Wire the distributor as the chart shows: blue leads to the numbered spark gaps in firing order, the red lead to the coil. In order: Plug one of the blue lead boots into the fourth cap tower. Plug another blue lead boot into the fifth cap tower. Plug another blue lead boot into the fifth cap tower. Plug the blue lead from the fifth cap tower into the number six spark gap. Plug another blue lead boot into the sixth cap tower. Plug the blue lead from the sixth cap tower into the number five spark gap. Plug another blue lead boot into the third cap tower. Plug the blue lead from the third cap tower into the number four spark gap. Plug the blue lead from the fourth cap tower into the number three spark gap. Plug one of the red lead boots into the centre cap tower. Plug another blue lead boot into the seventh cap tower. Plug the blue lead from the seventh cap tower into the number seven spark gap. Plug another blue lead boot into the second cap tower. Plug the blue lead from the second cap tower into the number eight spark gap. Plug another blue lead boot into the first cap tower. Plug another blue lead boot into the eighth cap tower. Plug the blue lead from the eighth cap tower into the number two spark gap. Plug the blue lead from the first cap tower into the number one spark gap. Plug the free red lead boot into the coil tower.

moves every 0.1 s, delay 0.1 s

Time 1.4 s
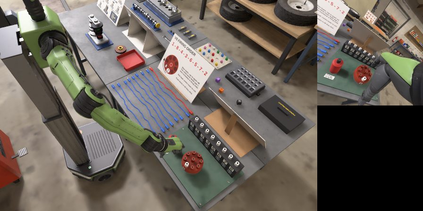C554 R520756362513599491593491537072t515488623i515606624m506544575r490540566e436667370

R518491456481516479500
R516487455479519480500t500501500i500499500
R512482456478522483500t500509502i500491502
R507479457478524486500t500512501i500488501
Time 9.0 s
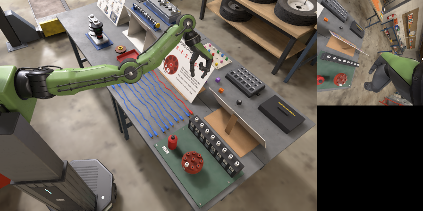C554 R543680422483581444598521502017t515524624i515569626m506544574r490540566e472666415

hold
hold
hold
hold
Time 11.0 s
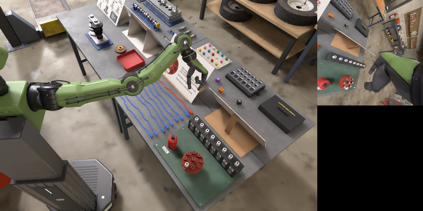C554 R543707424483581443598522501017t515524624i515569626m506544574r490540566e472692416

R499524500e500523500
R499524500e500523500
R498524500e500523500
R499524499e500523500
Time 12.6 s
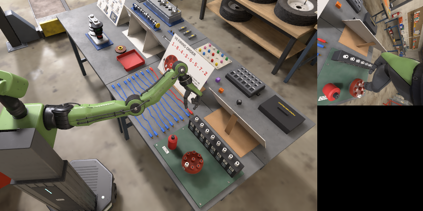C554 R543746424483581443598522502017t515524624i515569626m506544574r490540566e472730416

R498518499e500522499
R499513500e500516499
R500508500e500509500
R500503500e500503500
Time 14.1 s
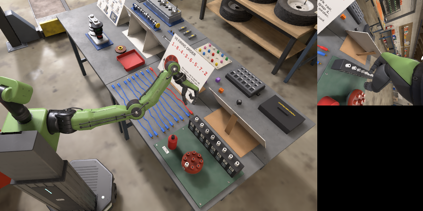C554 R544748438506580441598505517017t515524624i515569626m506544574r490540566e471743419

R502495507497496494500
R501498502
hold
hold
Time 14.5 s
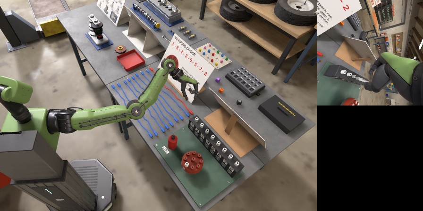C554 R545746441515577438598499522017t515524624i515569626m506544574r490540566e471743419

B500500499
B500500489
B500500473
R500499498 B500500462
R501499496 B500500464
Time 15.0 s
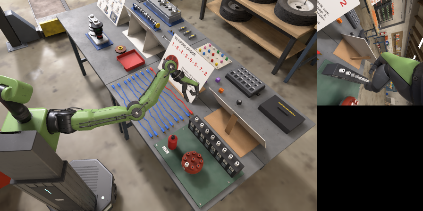C554 R548746432512577438599499517017t515524624i515569626m506544574r490540566e473743411

R500500498 B500500479
R499500503
R498500504
hold
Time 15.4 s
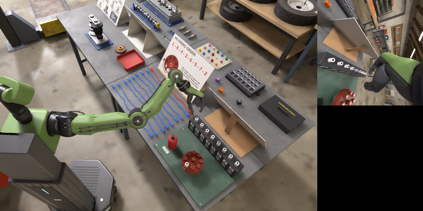C554 R551746420508578437599499512017t515524624i515569626m506544574r490540566e474743406

hold
hold
hold
hold
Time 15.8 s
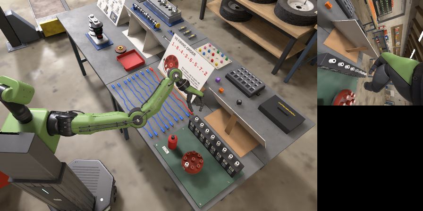C554 R551746421508577437599499512017t515524624i515569626m506544574r490540566e474743406

R502512507496498500500
R504526515492496500500
R504539528491493500500
R501545537493490500500
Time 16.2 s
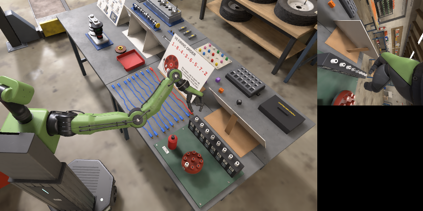C554 R551750423510574433599499515017t515524624i515569626m506544574r490540566e474746408

R499548542495488501500
R497548542496487500500
R495548543498486500500
R494548543499485500500
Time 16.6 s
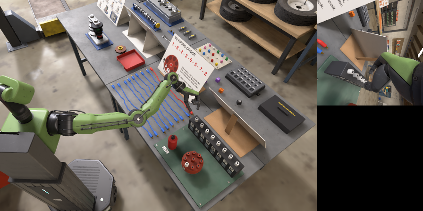C554 R552770439521568430595502530017t515524624i515569626m506544574r490540566e472756413

R493549542500485499500
R492550538501485499500
R493550531502487499500
R496547523502489499500
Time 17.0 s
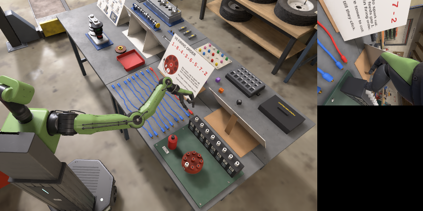C554 R549790456536567435587501550017t515524624i515569626m506544574r490540566e468768417

R501540509
R504530498
R504516496
R502506498500500500500
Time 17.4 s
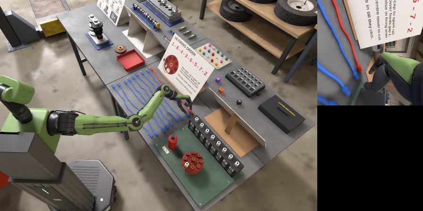C554 R549807461543567440582500558017t515524624i515569626m506544574r490540566e466775417

hold
hold
hold
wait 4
R498505500
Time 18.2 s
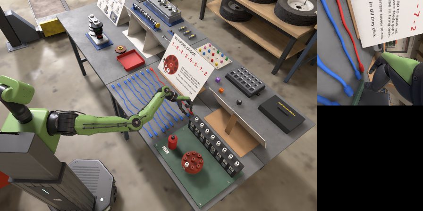C554 R550809461543568440581500558017t515524624i515569626m506544574r490540566e465775416

R497512499
R497518499501501501500
R498519500502501502500
R498517501502501502500
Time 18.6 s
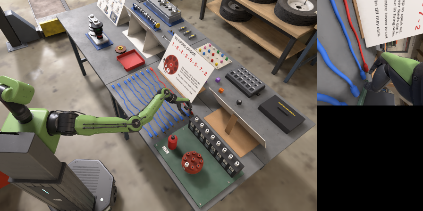C554 R549814460542569440582500557017t515524624i515569626m506544574r490540566e465776416

R499513500502501501500i500499499
R502507501502500501500t500501501i500499500
R504505502502500501500t500501500
Ri500502501
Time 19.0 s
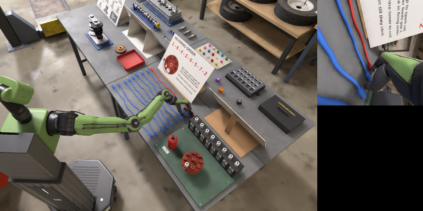C554 R549818461540571443582499557015t515525625i515566625m506544574r490540566e464778417

hold
Rt500504500i501497500
R501505500
Rt500504500i501496500
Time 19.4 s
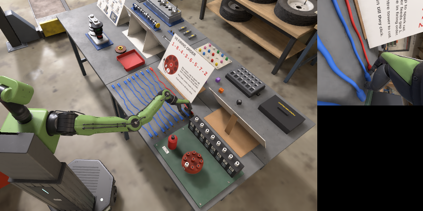C554 R549818461541572444582498557011t515527624i515563625m506544574r490540566e464778418

Rt499504500i500498501
Rt499504500i499503501
Rt500504500
Rt501500500i500498500
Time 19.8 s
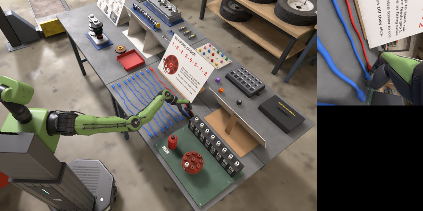C554 R549818462541572444582498557006t515532624i515561626m506544574r490540566e464778418

Rt502514495i503483494m500500499r500500498
Rt503529487i506469485m500500497r500500497
R500504500499500501500t505540479i508461476r500500497
Rm500500497r500500497
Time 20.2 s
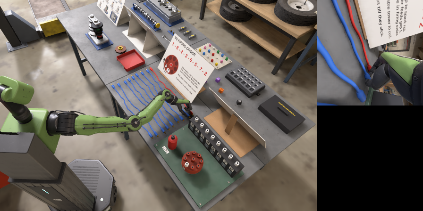C554 R550818461540572444582499557002t515534624i516558625m506544572r490540564e464777418

Ri508462477m500500497r500500497
Rm500500497r500500497
Rm500500497r500500497
hold
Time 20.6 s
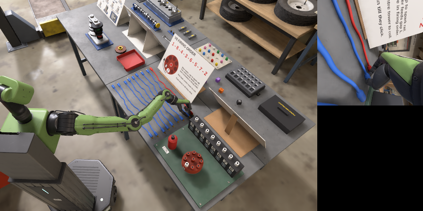C554 R550818462540572443582499557001t514535623i516558625m506544569r490540560e464777418

R501501500500500500500t507537480m500500497r500501497
hold
Rm500500497
Rm500500497r500501499
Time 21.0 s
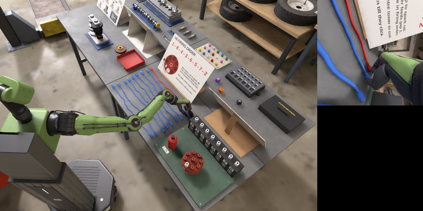C554 R550818462540572444582499557001t514535623i516558625m506544565r490541557e464777418

R500500500
hold
Rm500501499r500501499
hold
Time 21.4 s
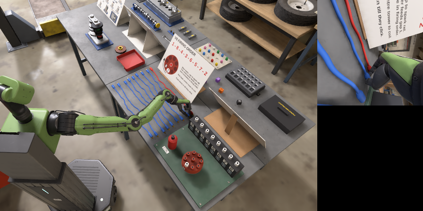C554 R550818462540572443582499557002t515535623i516558625m507545563r490543556e464777418

hold
Rt503520493i504479491
Rt500499500i500499500m500499500r500499501
Rt500499500i500502500
Rt500498500i500503500
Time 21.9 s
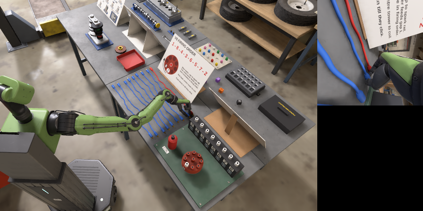C554 R550818462540572443582499557004t514533624i516559625m507545563r490542556e464777418

Rt500498499i500503499
Rt500497500i500503500
Rt500498500i500504500
R500501500
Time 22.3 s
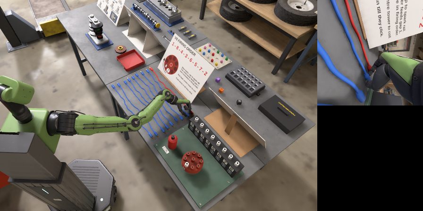C554 R550818462540572444582499557008t514530623i516562625m507544563r490542557e464777418

R500503500
R499505499499500501500
R499506499t501502500i500499500m500499511r500498509
Rt501509498i501493498m500499510r500499508
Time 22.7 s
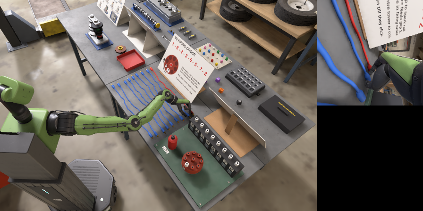C554 R549818462540572443582499557010t514529624i515564625m507544563r490542557e464777418

R500506500t502517495i502485495m500500505r500500503
R500506500t503526490i504476490m500501498r500501497
Rt506536481i507468482m500500497
Ri506468482m500500497r500500497
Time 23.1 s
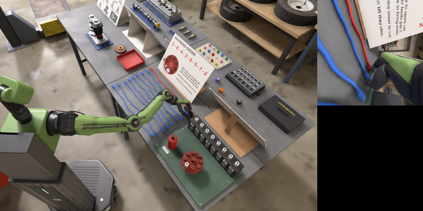C554 R549818461540572444582499557001t514535623i519559624m507544569r490541561e464777418

Rt508534482i503466480m500500497r500501497
Rt510533483m500500497
Ri507467481m500500497r500501498
Rm500500497r500501498
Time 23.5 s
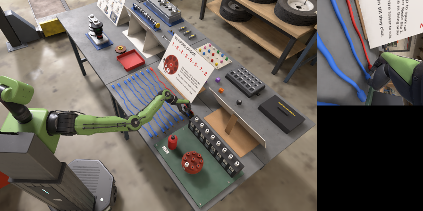C554 R549818462540572443582499557000t511536622i516559624m507543565r490542558e464778418

hold
Rt511534482m500501498
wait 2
R501503499t509528487i505473486
R501501499t504511496i502489496
Rt500499500i500501500
R501501500t499498500i499502500
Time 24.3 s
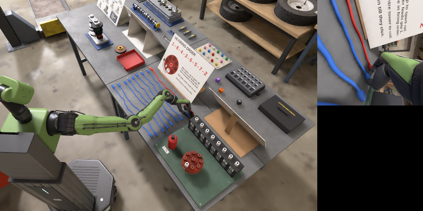C554 R549818462540572443582500557002t512535622i517559624m507544563r490543556e464777418

Rt500498500i500503500
R500499499t500497500i500503500
R500493500499500499500t502492501i500507501m500500502r500498504
R500486500t503492501i499510501m500498507r500499505
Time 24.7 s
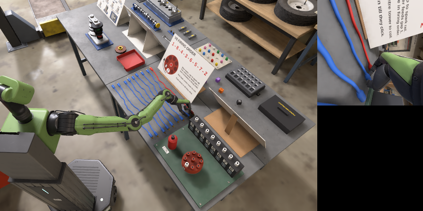C554 R549818461540572443582500557007t511532622i516563624m507544563r490543556e464777418

R500482500498500499500t503495501i499506501m499499509r500499505
R499482500498500499500t502498501i499501501m499499507r500499505
R499485500m500501505r500499505
R500488500499500499500m500500502
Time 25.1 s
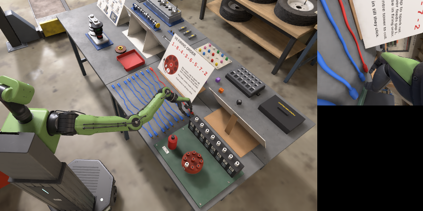C554 R550812462541570441582500557017t514525624i515571625m506543571r490541562e465776418

R500493500m500501502
hold
hold
hold
hold
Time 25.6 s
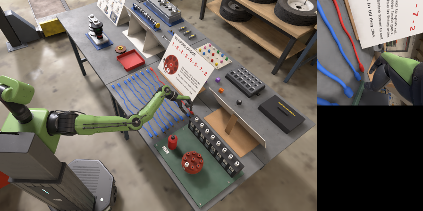C554 R550809462542569441582500557017t515525624i515569626m506544574r490541566e465775417

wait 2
R498505499499499499500t500503500i500495499
R497512498499498499500t501512498i502487497m500500498r500500498
R497518498499498499500t501504499i501494499m500500501r500499500
R498520499500497500500t500498501i499503501m500500501r500500501
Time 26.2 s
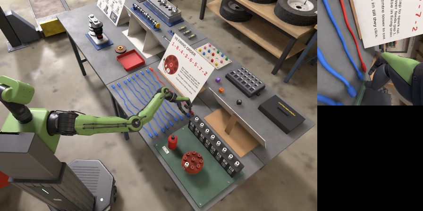C554 R549813461543568441581500559005t515532623i516560624m506544573r490540565e465777416

R498519500
R499514500500498501500t499497501i499502501
R501507501i500501500
R502502501501499500500t500501500i500499500
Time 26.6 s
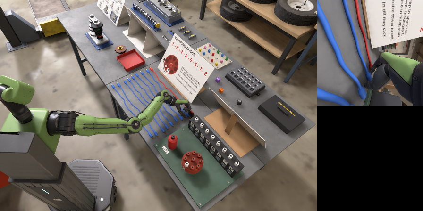C554 R549819461545568442579500561013t515527625i515566626m506544574r490541566e464779415

R501500501501500500500
Ri500501500
Rt500505500i500496500
Rt500506500i500495500
